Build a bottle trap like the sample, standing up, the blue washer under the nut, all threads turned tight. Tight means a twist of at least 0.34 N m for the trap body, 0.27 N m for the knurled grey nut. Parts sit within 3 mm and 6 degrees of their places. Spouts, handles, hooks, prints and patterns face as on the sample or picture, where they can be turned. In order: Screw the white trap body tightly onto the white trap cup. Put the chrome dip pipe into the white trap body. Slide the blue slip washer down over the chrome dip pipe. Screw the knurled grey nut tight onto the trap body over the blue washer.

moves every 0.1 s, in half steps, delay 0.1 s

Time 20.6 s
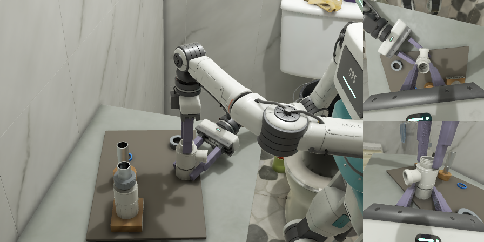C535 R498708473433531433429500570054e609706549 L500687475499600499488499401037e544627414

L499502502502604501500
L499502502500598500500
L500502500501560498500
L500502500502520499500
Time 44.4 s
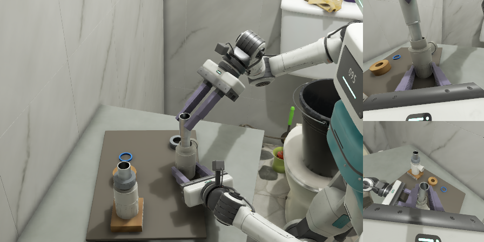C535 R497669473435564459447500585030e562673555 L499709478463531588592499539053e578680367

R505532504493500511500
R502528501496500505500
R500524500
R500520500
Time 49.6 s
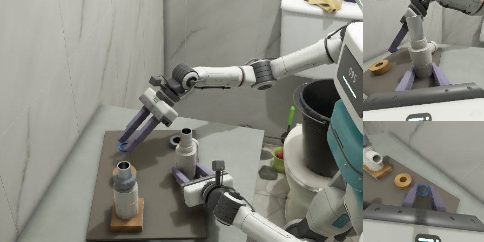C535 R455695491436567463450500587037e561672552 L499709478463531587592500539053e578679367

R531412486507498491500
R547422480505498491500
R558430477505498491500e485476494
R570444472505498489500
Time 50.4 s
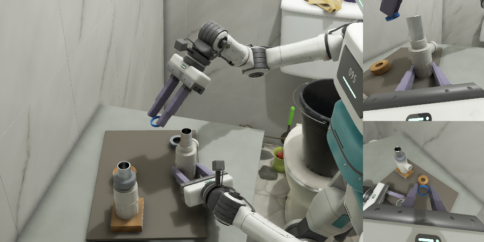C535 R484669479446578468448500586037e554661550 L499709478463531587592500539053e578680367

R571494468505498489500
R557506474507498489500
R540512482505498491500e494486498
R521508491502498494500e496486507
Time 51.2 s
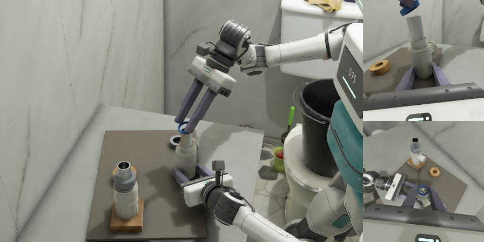C535 R497670474453583470447500585037e553659548 L499709478463531587592500539053e578680367

R499516498502500499500
R504512501
R509504507
R514500510
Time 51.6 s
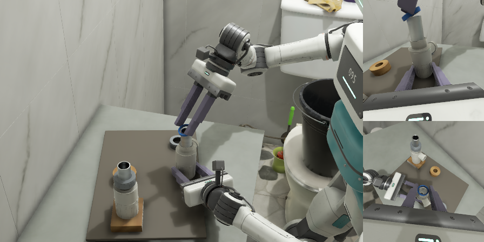C535 R498672474454584471447500585037e553660549 L499709478463531587592500539053e578680367

R516500511499500502500e506496524
R512502509493500511500e515502544
R509502507486500521500e529524554
R507502506482500528500
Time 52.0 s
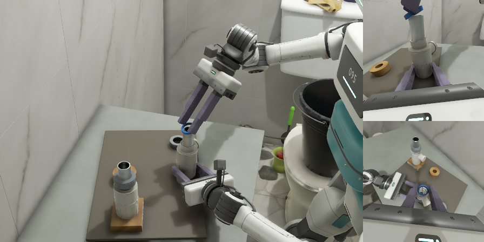C535 R500671475445576466447500585037e557662557 L499708478463531587592502539053e577679367

R507502504482500528500 L497500497504498495500
R505506504485500525500
R503512503489500518500
R494516498496500505500
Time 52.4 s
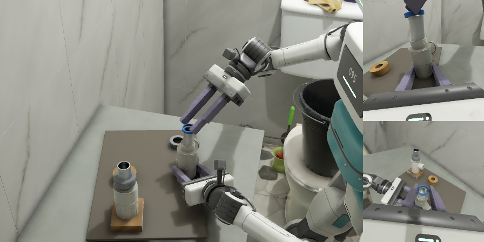C535 R500671475431558457447500585037e566671565 L499708478463531587592502539053e578679367

R489520495504500493500
R489522493507500489500 L496500499
hold
hold
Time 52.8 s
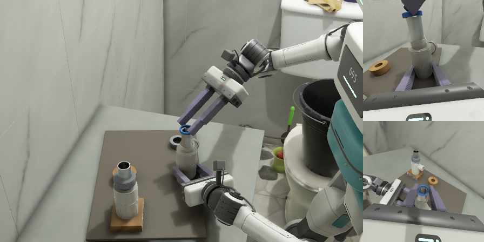C535 R499671474433561458447500585037e565670564 L499709478463531588592500539053e578680368

R498524499
R496528499504500493500
hold
R496528499
hold
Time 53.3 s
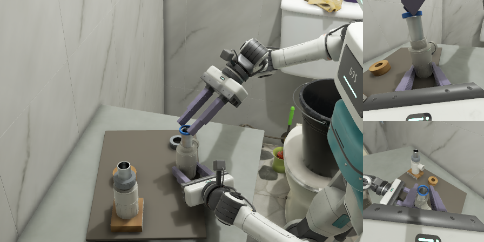C535 R498672474433561458447500585037e564670563 L499709478463531588592500539053e578680368

hold
R496522499
R496514499
R496504499505500491500
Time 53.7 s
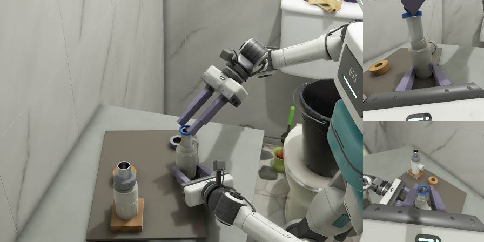C535 R498672474434562458447500585037e563669563 L499709478463531588592500539053e578680368

R495496496508500486500
R493492496514500481500
R495488496517500476500
R499490498518500472500
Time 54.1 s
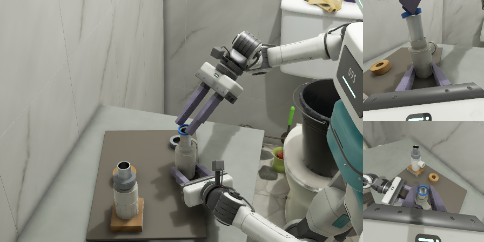C535 R497671474444575465447500585037e556662556 L498708478463531587592500539053e578679367

R500494500516500473500
R500498500510500486500
R500500500503500497500
hold
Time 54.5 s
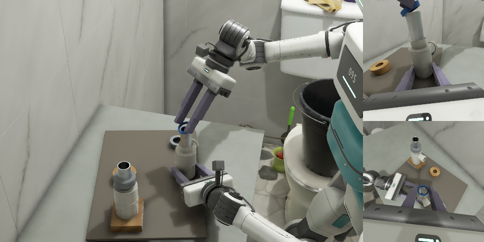C535 R497670473454584471447500584037e552655550 L499709478463531587592500539053e578679367

hold
R498508499502500501500
R498514499504500499500
R503512503504500499500
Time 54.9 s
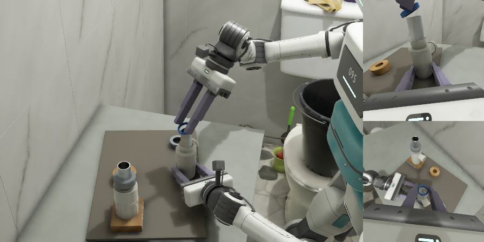C535 R497671474454584472447499584037e552655550 L499709478463531587592500539053e578679367

R509504507
R514500510
R518500511499500502500
R512502509493500511500
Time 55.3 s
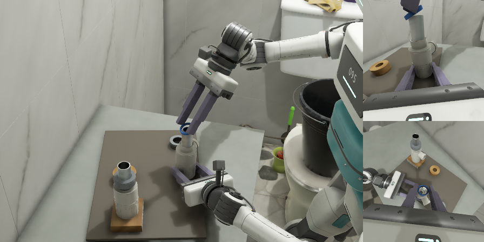C535 R499671475453584472447498584037e553656552 L499708479463531587592502539053e578679367

R509502507486500521500
R507502506482500528500
R505504504482500528500
R503506503485500525500
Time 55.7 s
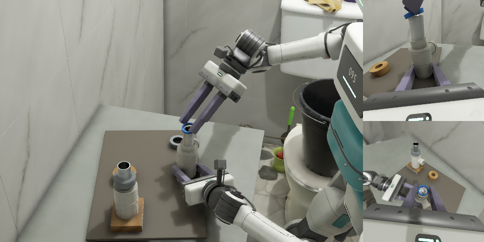C535 R500671476439570463447498585038e559663560 L499708479463531587592503538053e578679367

R503512503488500520500
R496516499498500506500
R489520495506500493500
R489522495507500491500
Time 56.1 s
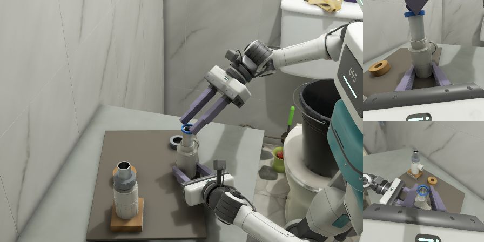C535 R499671475432561459447498585037e564669564 L499709479463531588592500539053e578680368

hold
hold
hold
R498524499504500493500
R496528499506500493500
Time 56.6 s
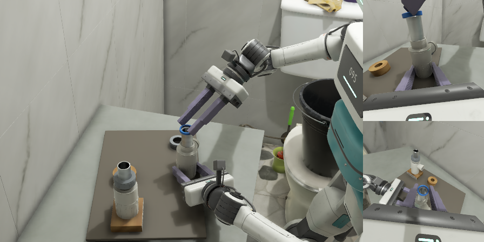C535 R499671475432561459447498585037e564669564 L499709479463531588592500539053e578680368

R496530499506500493500
hold
L497500497
hold
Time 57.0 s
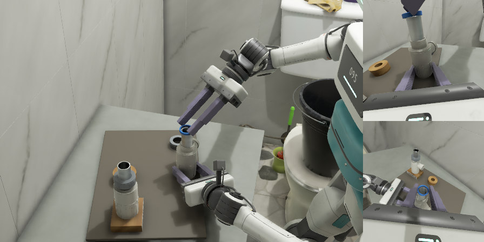C535 R498672474433562459447498585037e563668563 L499709479463531588592500539053e578680368

R496528501
R496522501
R496514499
R494506498507502491500
R494496498509500488500
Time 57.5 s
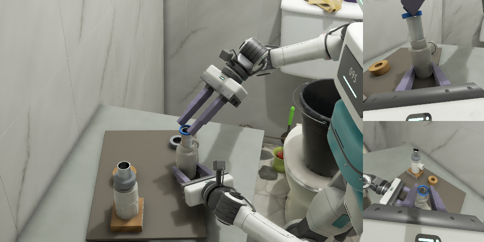C535 R498672474434564460447498585037e561667562 L499709479463531588592500539053e578680368

R494492498514500481500
R496488499515500475500
R499490498516500471500
R499496498516500473500
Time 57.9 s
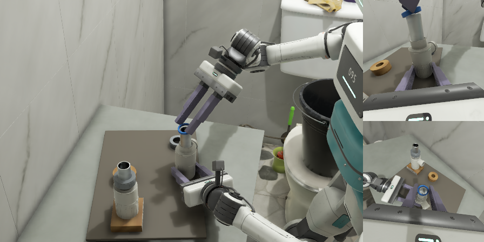C535 R497670474444576466446498584037e556660556 L498708478463531587592500539053e578679367

R501500498511500484500
hold
hold
hold
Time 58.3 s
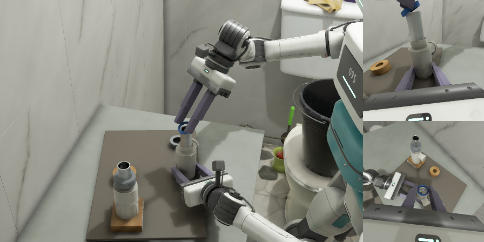C535 R497670474455585473446498584037e552654550 L499709478463531587592500539053e578679367

R496506499502500501500
R496512499504498501500
R502510501
R511506507
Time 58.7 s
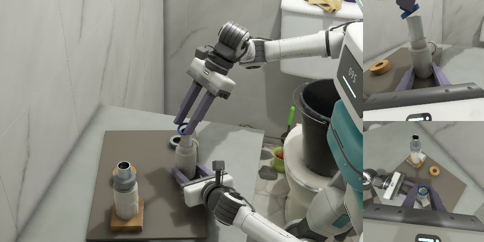C535 R497671474454585474445496584038e552654550 L499709478463531587592500539053e578679367

R514502510
R516500511499500502500
R512502509493500511500
R509502507486500521500
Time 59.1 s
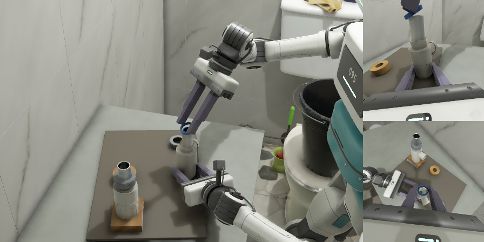C535 R499671475451583472446496584037e554657554 L499708478462531587592502539053e578679367

R507502506484500527500
R505502505484500529500
R503506505484500527500
R501510504488502522500
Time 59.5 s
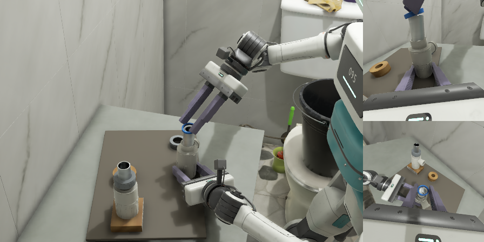C535 R500671475437568463446496584038e560664562 L499708479463531587592503539053e578679367

R494516500498502508500
R489522495506500493500
R488522497509500490500
hold
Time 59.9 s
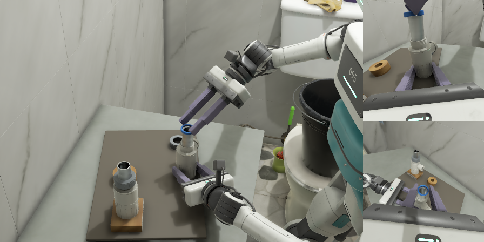C535 R499671474432561459447497585037e563668564 L499709478463531588592500539053e578680368

hold
hold
R498524499505500495500
R496528499506500493500
R496530499
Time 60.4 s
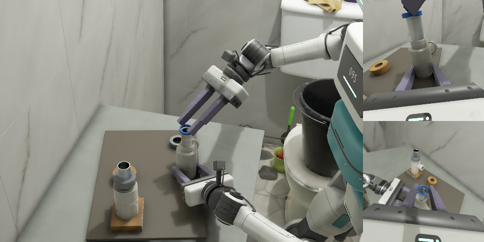C535 R498671474432562460446496584038e563667563 L499709478463531588592500539053e578680368

hold
hold
R498522501
R496514501506502493500
